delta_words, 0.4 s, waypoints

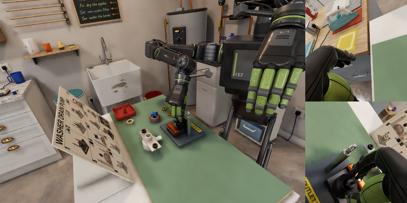R 72 402 556, 0 100 -1, -55 -1 -84, 23, tips 15 27 125, 24 65 126, 7 64 125, -10 42 56, -22 41 51. L 220 192 316, 0 100 0, 65 0 76, 96, tips 15 12 123, 21 -106 124, 4 -106 125, -13 -107 122, -28 -104 102. Base. Camera 496, -6 49 87, 99 12 0

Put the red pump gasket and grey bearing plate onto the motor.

R left 9 up 76 away 9 tipaway 0 open 50t500477500i500526499m500527500r500498507l501498508 L right 0 tipaway 0 B500500500
